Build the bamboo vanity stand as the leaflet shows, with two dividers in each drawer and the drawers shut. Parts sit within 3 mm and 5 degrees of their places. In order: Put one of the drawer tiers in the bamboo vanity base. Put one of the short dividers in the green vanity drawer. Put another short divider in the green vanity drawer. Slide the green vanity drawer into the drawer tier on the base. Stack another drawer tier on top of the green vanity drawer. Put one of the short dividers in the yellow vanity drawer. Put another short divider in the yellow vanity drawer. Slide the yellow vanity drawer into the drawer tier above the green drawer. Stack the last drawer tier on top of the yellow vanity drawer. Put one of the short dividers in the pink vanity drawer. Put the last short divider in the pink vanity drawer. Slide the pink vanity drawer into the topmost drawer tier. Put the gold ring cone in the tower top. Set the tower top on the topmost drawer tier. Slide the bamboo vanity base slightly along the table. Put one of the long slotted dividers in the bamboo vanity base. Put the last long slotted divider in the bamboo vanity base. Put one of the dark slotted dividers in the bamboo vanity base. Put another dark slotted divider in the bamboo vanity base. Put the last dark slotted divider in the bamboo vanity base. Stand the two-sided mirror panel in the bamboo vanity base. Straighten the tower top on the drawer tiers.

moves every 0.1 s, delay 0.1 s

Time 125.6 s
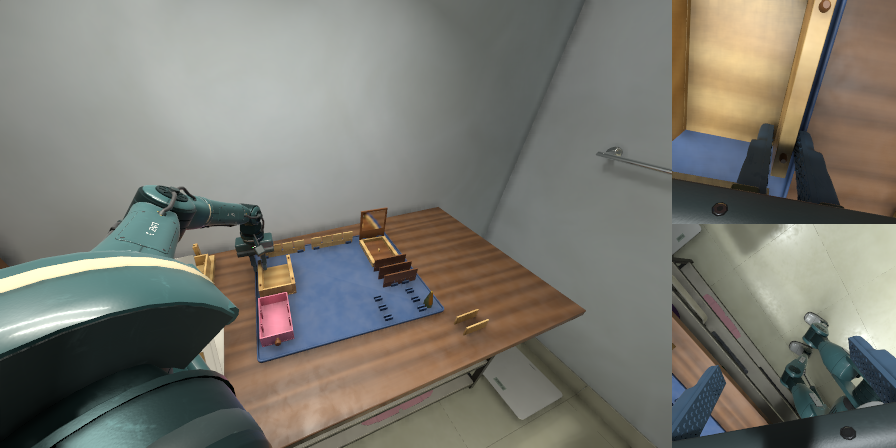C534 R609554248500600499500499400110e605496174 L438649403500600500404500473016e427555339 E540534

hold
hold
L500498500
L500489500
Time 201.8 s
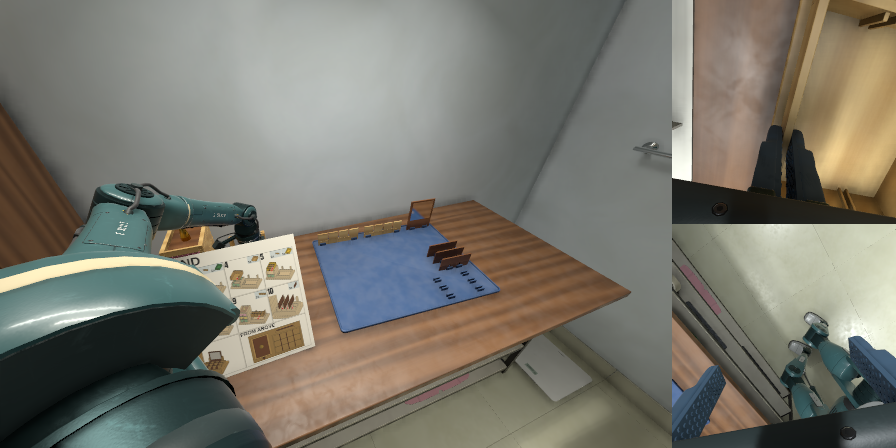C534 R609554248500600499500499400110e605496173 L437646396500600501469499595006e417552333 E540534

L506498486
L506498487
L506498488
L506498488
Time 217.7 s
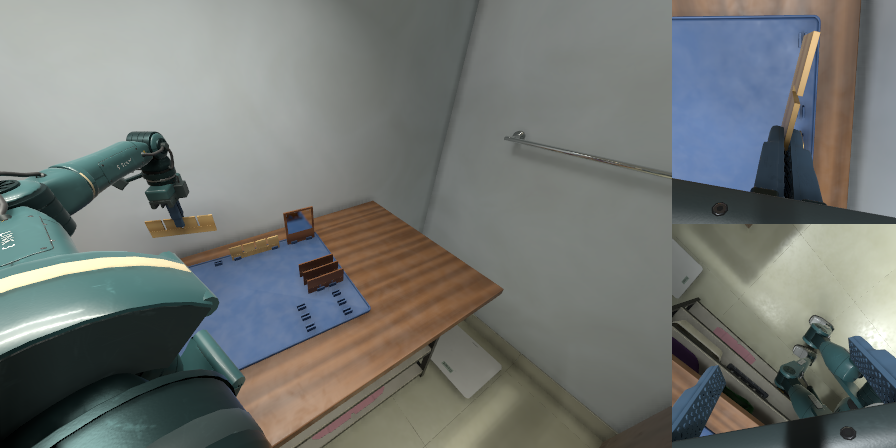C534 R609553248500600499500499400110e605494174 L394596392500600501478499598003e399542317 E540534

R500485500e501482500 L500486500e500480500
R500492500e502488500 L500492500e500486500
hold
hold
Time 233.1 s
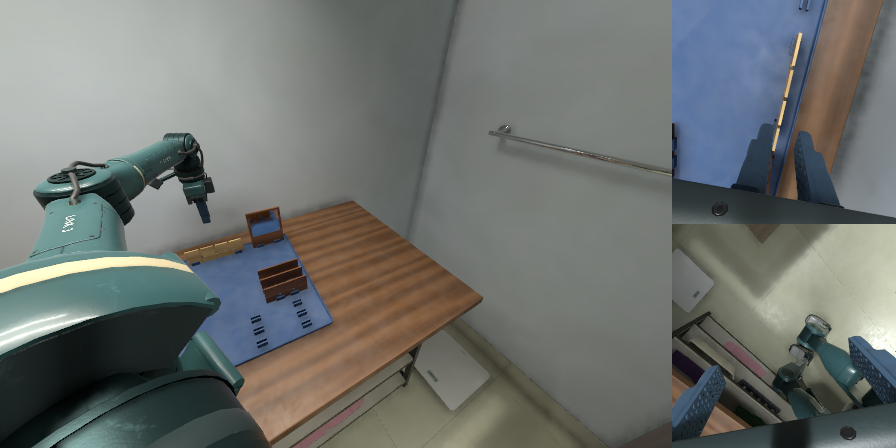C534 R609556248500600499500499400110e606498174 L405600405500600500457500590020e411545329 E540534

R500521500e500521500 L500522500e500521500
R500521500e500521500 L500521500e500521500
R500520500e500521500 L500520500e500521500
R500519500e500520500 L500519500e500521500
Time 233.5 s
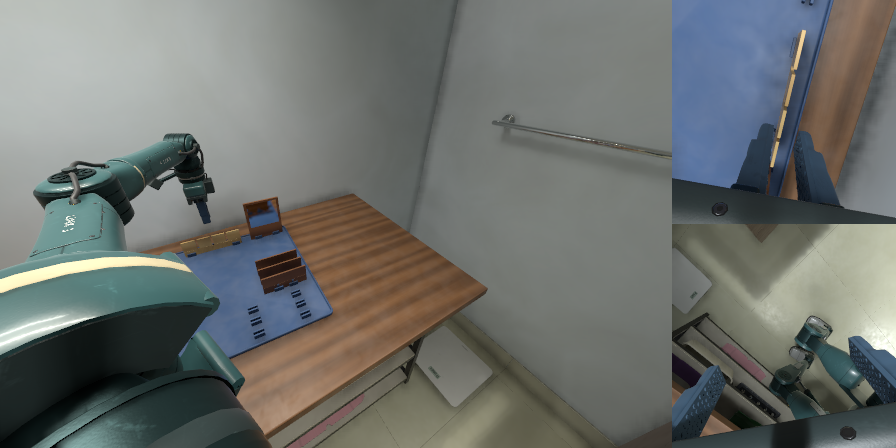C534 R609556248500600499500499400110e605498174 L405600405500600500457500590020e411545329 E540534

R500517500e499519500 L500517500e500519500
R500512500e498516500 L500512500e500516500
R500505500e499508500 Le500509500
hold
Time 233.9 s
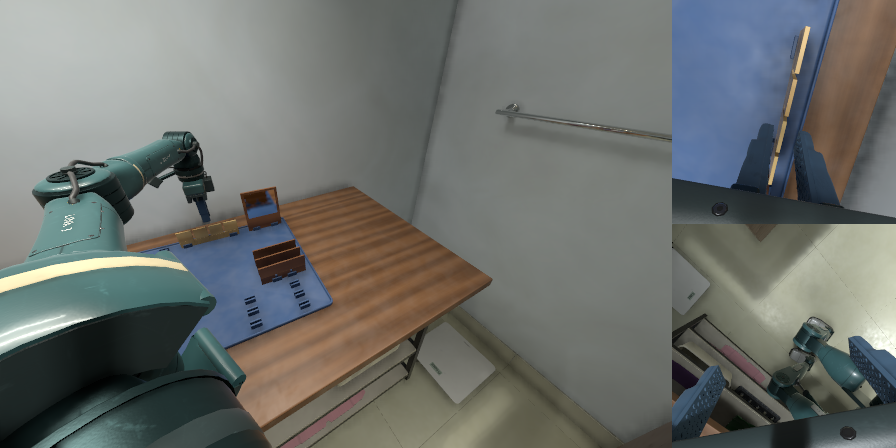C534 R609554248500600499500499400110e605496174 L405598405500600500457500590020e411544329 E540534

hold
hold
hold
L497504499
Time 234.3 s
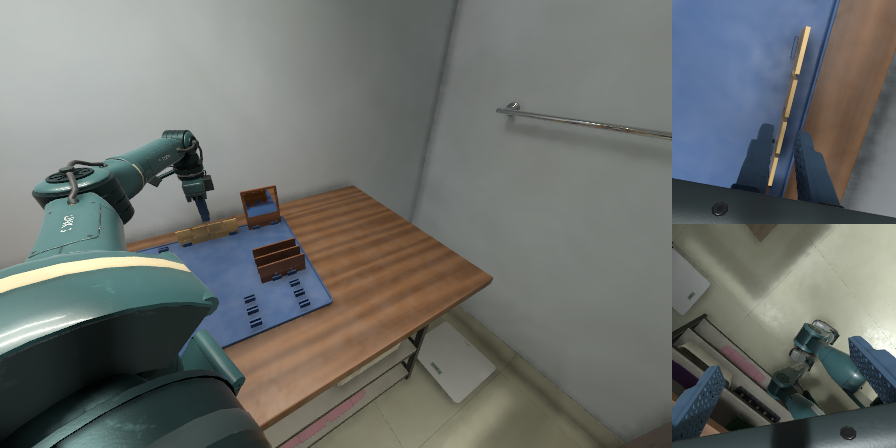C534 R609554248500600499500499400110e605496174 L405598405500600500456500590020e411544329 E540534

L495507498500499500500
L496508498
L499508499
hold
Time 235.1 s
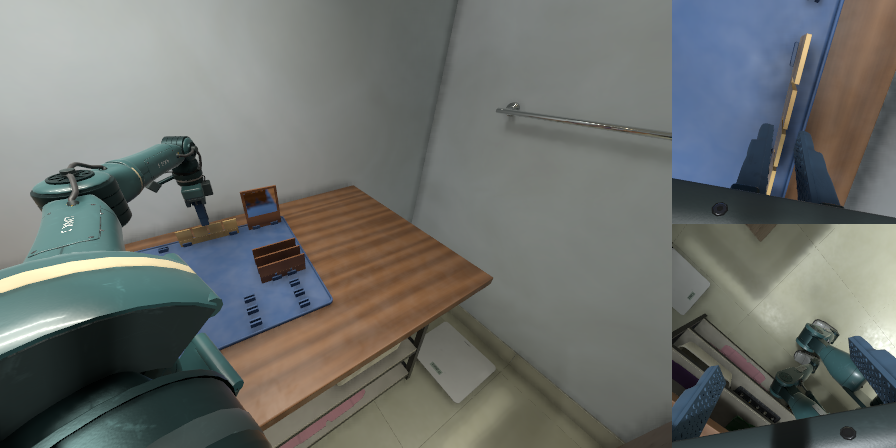C533 R609554248500600499500499400110e605496174 L404603404500600500456500590020e410545329 E540534

L500515501
L500514500
L501512500
L500510500
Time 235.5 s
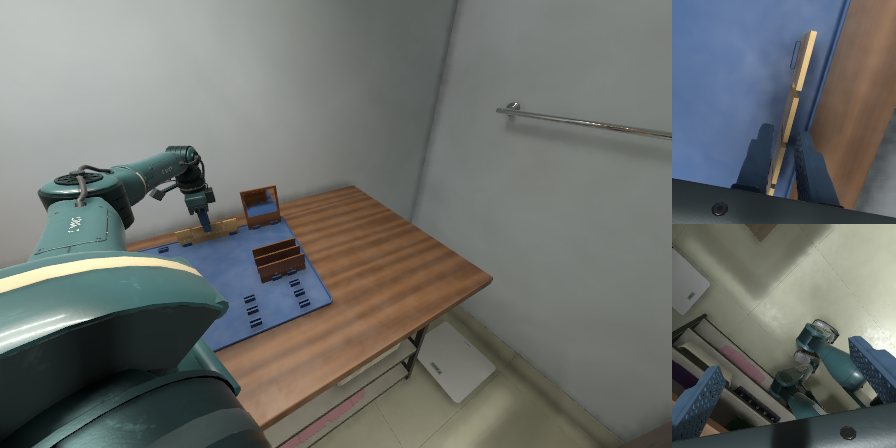C534 R609554248500600499500499400110e605496174 L404609404500600500456500590020e411546329 E540534

hold
L500502500
hold
hold
L500500500500500500480
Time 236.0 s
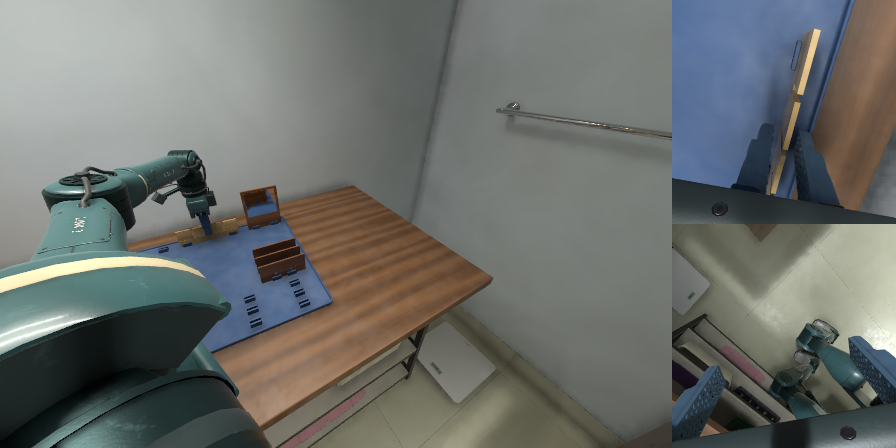C534 R609554248500600499500499400110e605496174 L404610404500600500456500590020e411546330 E540534

hold
hold
hold
L500498500
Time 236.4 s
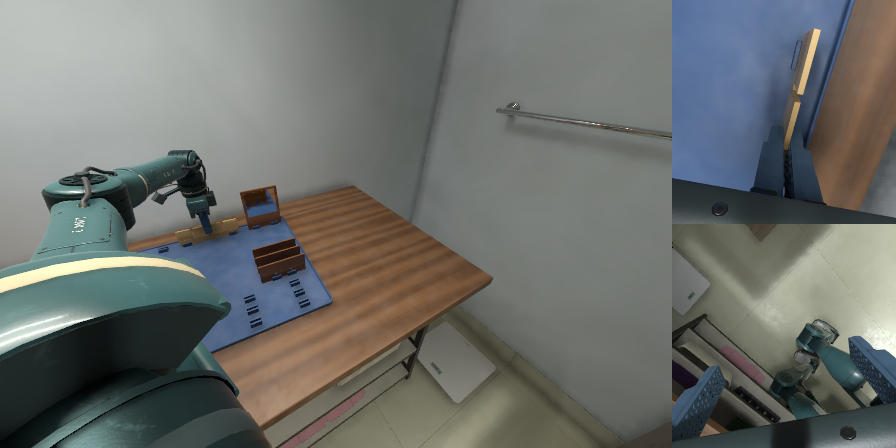C534 R609554248500600499500499400110e605496174 L404610404500600500456500590003e411546330 E540534

L500488500
L501478498500501500500
L505474491500504500500
L509477484500507500500
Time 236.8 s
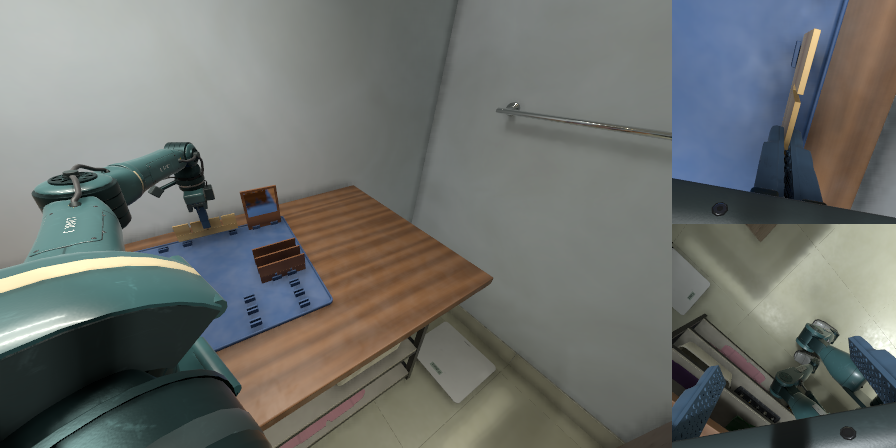C534 R609554248500600499500499400110e605496174 L405602402500600500458500591003e408544327 E540534

L510484483500508500500
L508492485499506500500
L505497492499504499500
hold
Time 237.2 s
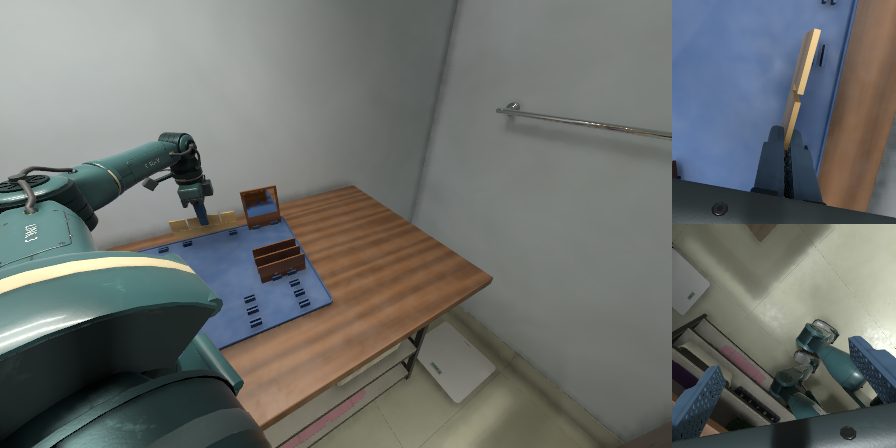C534 R609554248500600499500499400110e605496174 L408598397500600500467500594003e403543321 E540534

L501501500500500500500
hold
hold
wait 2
R500499500 L499498500
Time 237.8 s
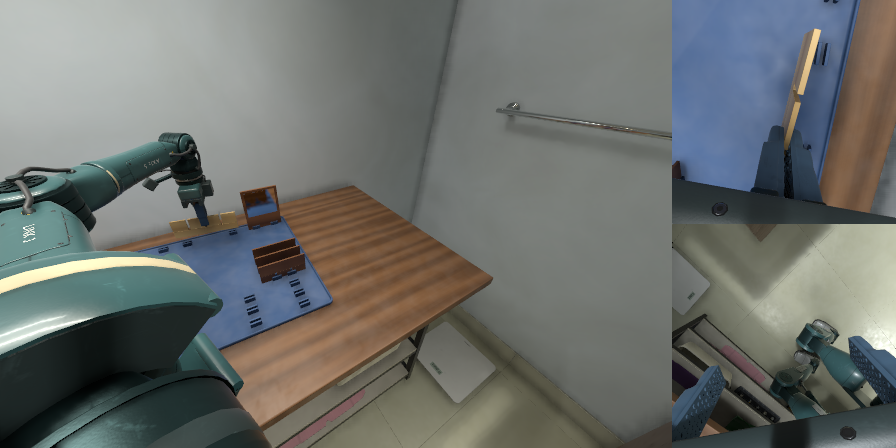C534 R609554248500600499500499400110e605496174 L408598396500600500467500594003e403543321 E540534

R500494500e500494500 L500493500e500495499
R500487500e500487500 L500487500e500487500
R500481500e500481500 L500482500e500481500
R500477500e499479500 L500478500e500479500
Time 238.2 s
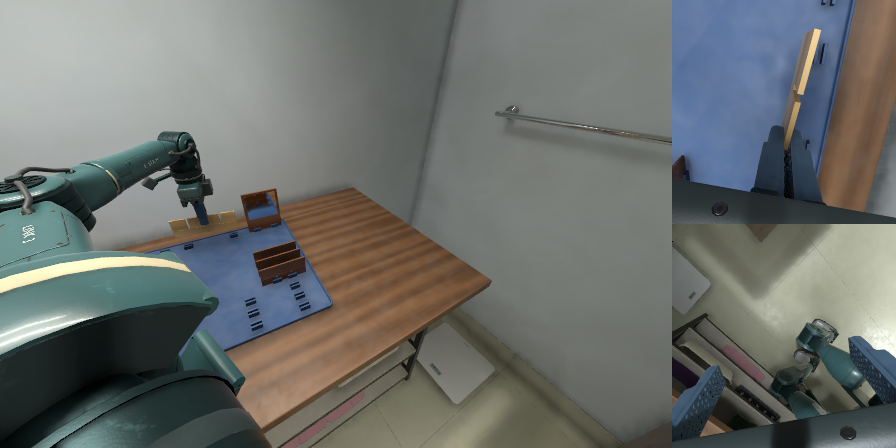C534 R609554248500600499500499400110e605497174 L408597396500600500467500594003e403545321 E540534

R500476500e499479500 L500475500e500480500
R500478500e500480500 L500478500e500481500
R500479500e500480500 L500479500e500480500
R500481500e500480500 L500481500e500480500
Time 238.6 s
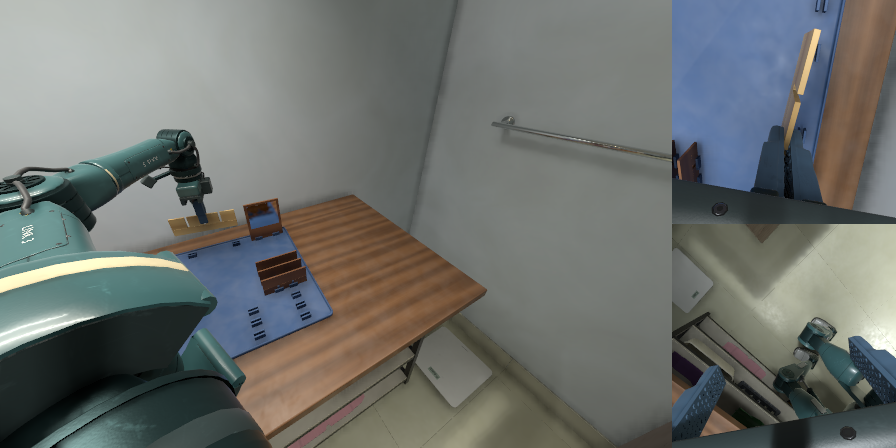C534 R609552248500600499500499400110e605495174 L408596397500600500467500594003e403543321 E540534

R500481499e500480500 L500481499e500480500
R500481499e500480500 L500480500e500480500
R500479500e500480500 L500479500e500480500
R500480500e500480500 L500480500e500480500
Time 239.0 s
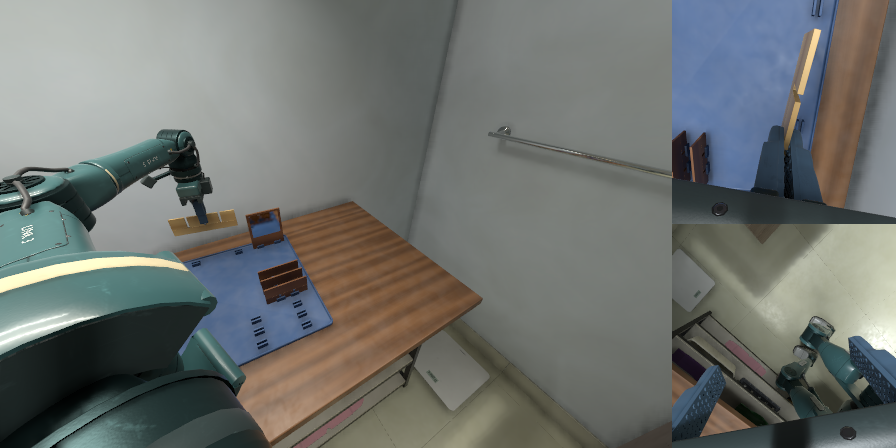C534 R609552248500600499500499400110e605495174 L408596396500600500467500594003e403543321 E540534

R500480500e500480500 L500481500e500480500
R500481500e500480500 L500481500e500480500
R500481500e500480500 L500481500e500480500
R500482500e501481500 L500482500e500480500
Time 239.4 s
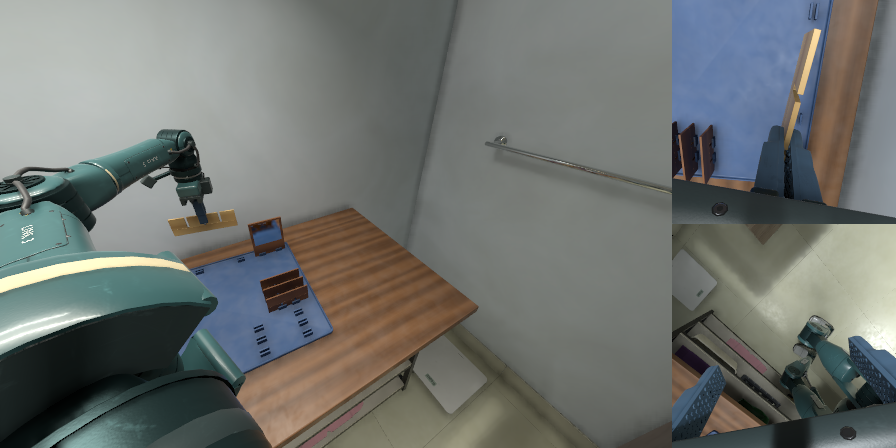C534 R609553248500600499500499400110e605495174 L408596396500600500467500594003e403543321 E540534

R500486500e502482500 L500486500e500480500
R500492500e501488500 L500492500e500487500
hold
hold
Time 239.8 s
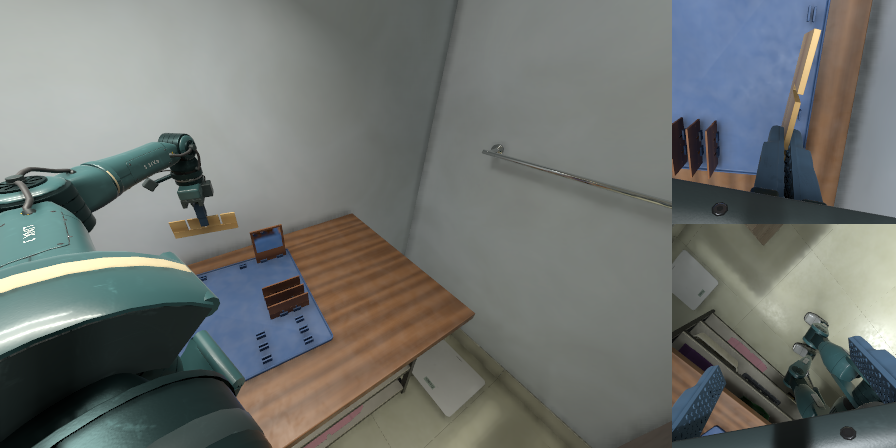C533 R609554248500600499500499400110e605496174 L408598396500600500467500594003e403543321 E540534

hold
hold
hold
B497501501
B488503503
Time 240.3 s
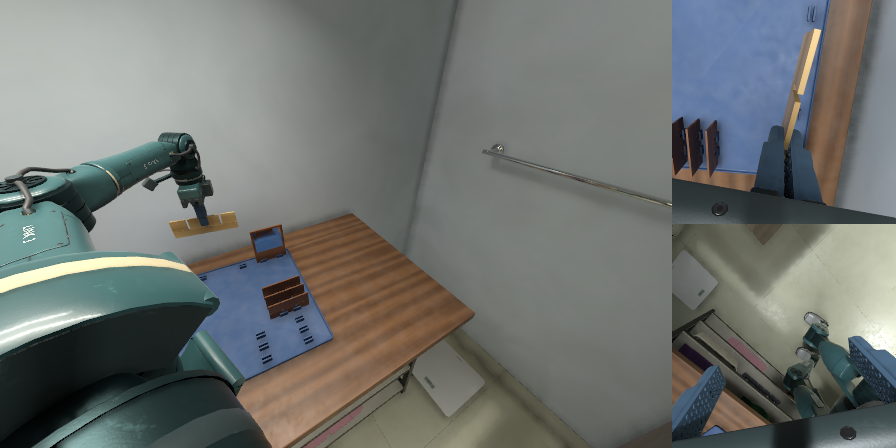C534 R609554248500600499500499400110e605496174 L408598396500600500467500594003e402543321 E540534

B475507507
B462510510
B451513513
B445514514
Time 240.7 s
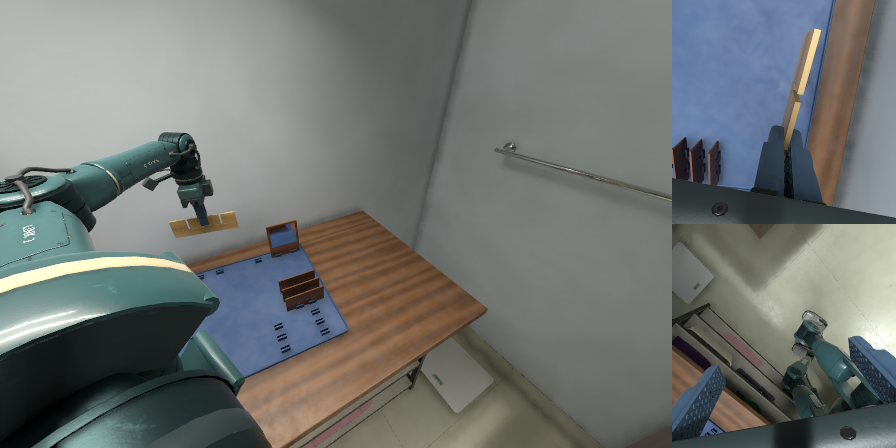C534 R609554248499600499500499400110e605496174 L408598396500600500467500594003e402543321 E540534

B443515515
B445515515
B450513513
B459511511
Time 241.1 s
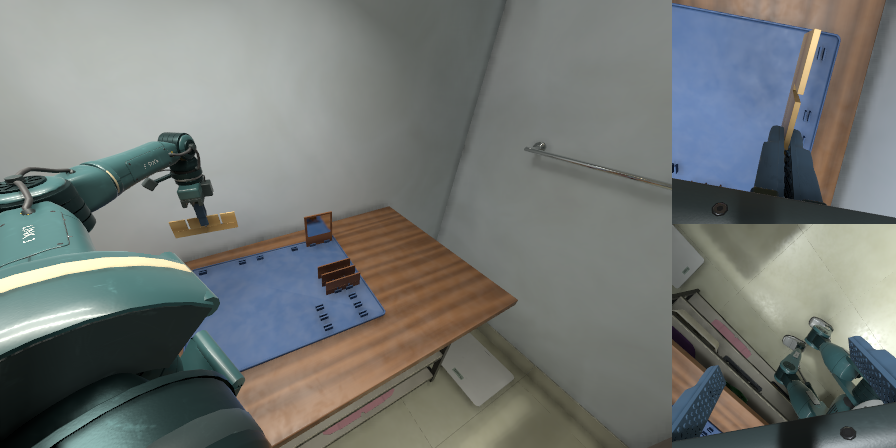C533 R609554248500600499500499400110e607496175 L409598396500600500467500594003e406543323 E540534

B470508508
B484504505
B494502502
B491506503
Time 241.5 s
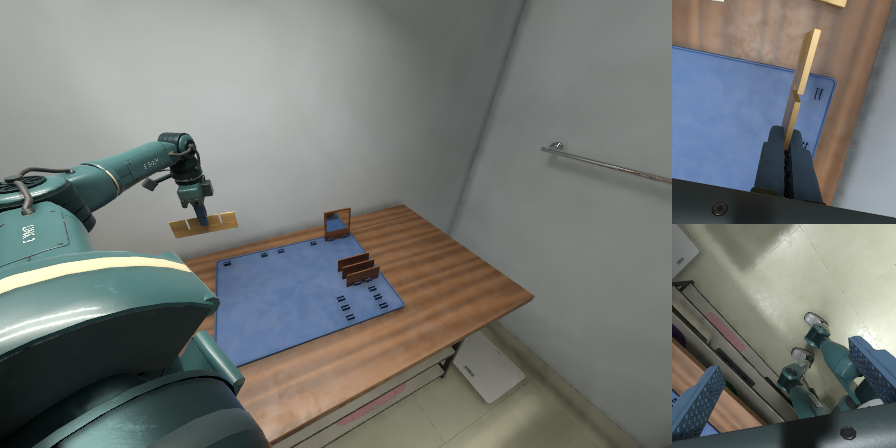C533 R609554248500600500500500400110e605496174 L408598397500600500467500594003e403543321 E540534

B480514506
B467521510
B458526513
B452530514
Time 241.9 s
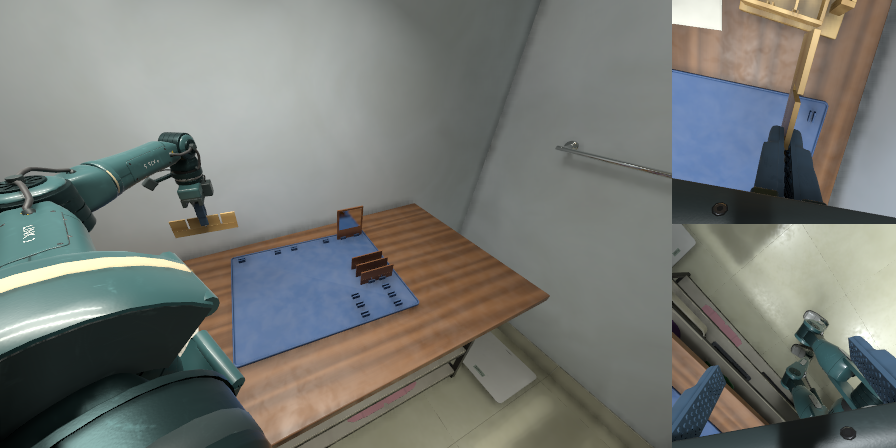C534 R609554248500600499500499400110e605496174 L408598396500600500467500594003e403543321 E540534

B450531515
B451530515
B456527513
B463523511
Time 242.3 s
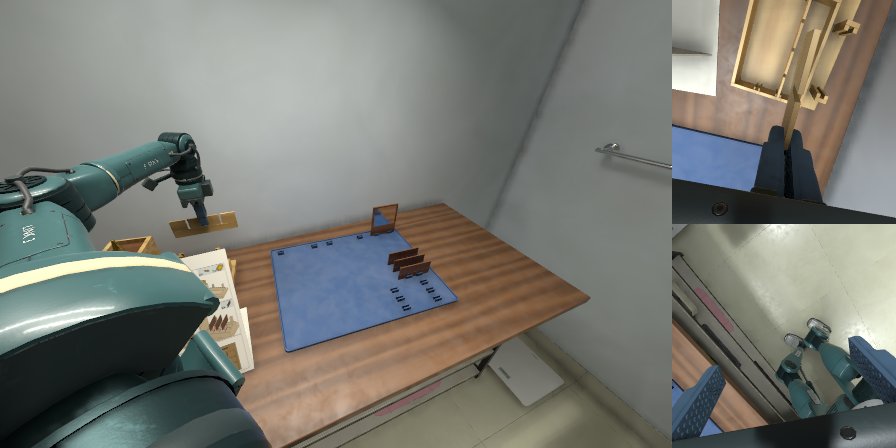C533 R609554248500600499500499400110e606496174 L409598396500600500467500594003e403543321 E540534

B473517508
B485510505
hold
hold
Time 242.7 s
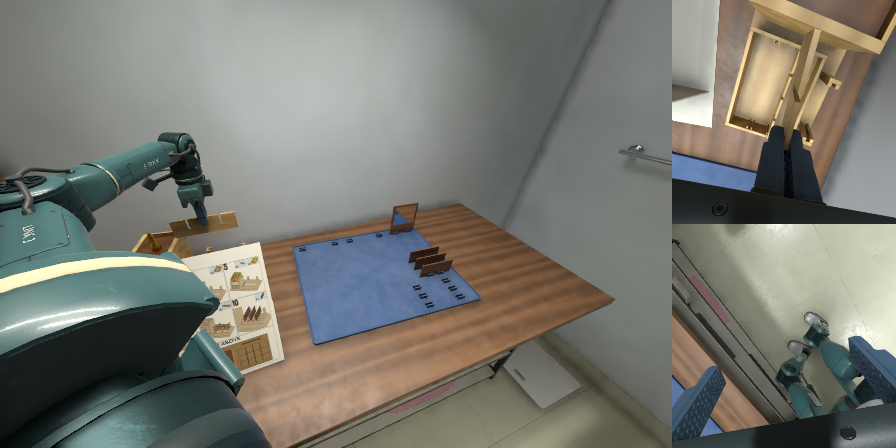C533 R609554248500600499500499400110e606496174 L409598396501600500467500594003e403543321 E540534

hold
hold
hold
hold
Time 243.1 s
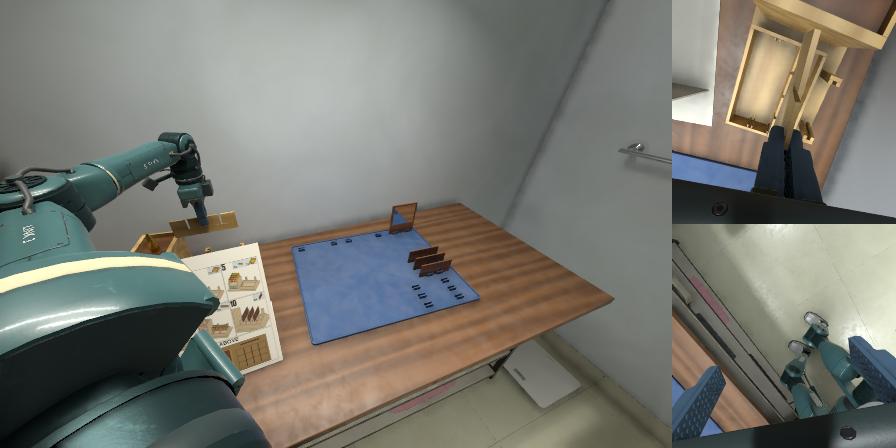C533 R609554248500600499500499400110e605496174 L408598396500600500467500594003e403543321 E540534

hold
hold
hold
L501510497500501500500
L503521493500503500500
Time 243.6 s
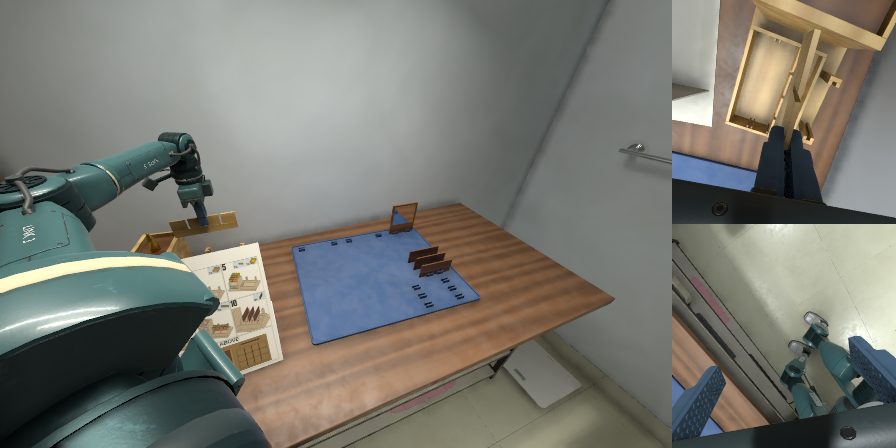C534 R609554248500600499500499400110e605496174 L408598396500600500467500594003e402543321 E540534

L505533490500504500500
L506542487500505500500
L506545486500505500500
L506542487500505499500
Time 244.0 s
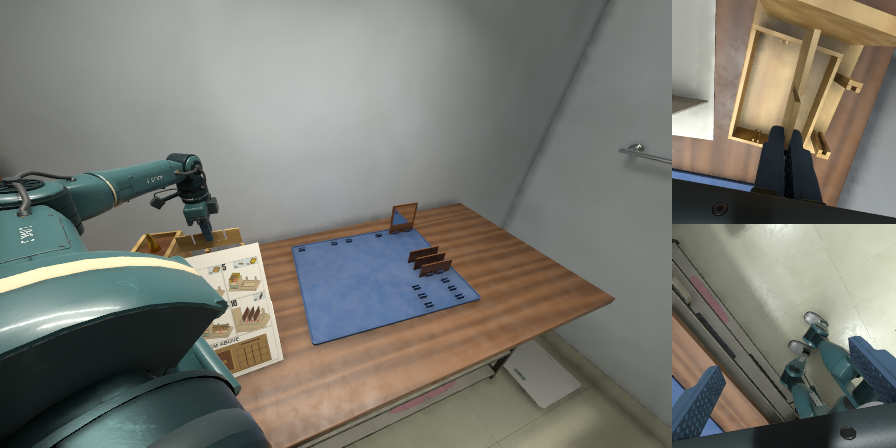C534 R609554248500600499500499400110e605496174 L411614392499600500474500596003e400544318 E540534

L505534490500504499500
L503527494500503500500
L501518497
L500511499
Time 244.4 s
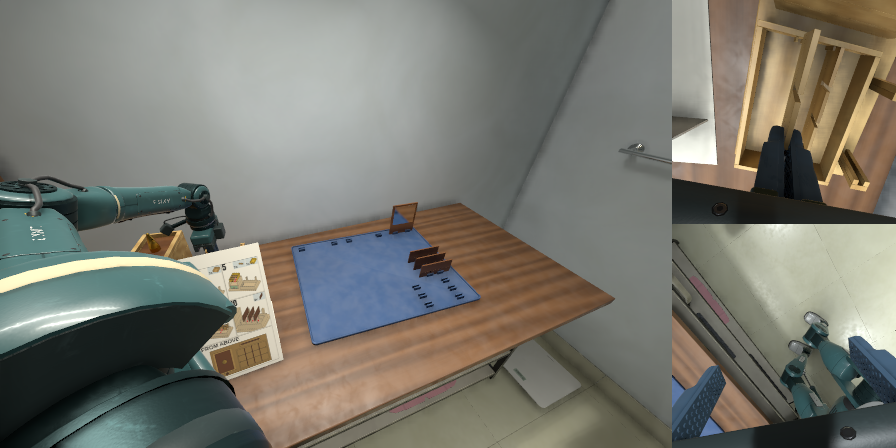C534 R609554248500600499500499400110e605496174 L412629388500600500479500598003e401544319 E540534

L500505500
hold
hold
L501500500
L501501500
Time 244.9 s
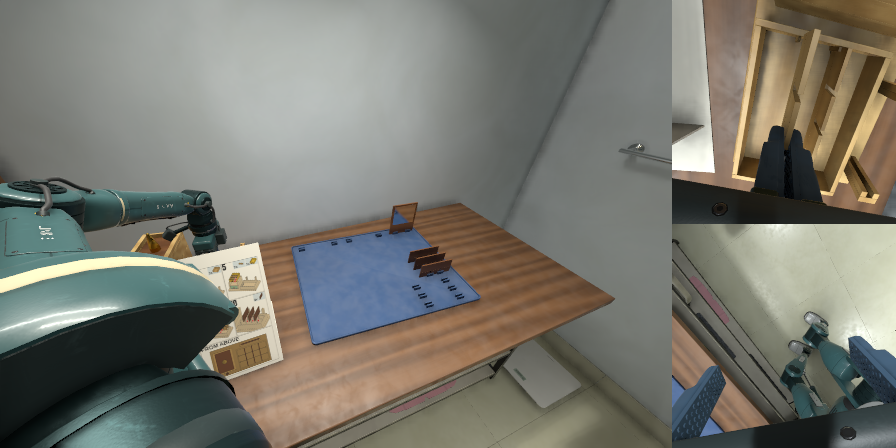C534 R609554248500600499500499400110e605496174 L412631388500600500479500598003e401545320 E540534

L501503500
L500503500
L500503500
L500504500
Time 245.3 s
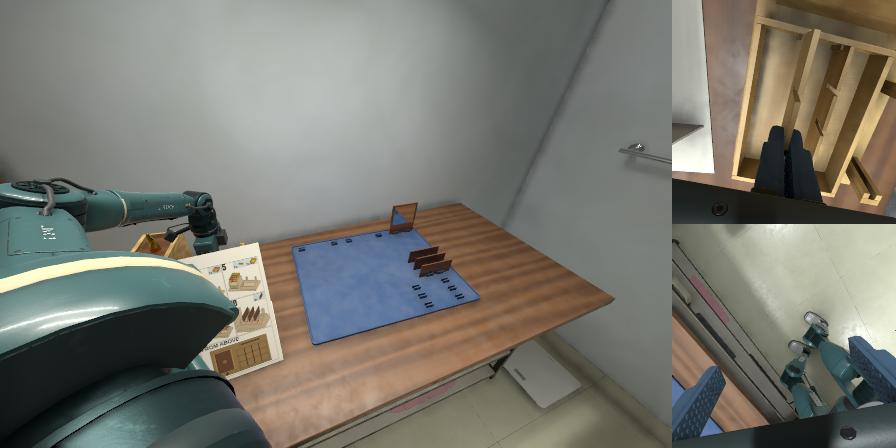C534 R609554248500600499500499400110e605496174 L413632388500600500479500598003e402545320 E540534

L500505500
L500505500
L500505500
L500505500
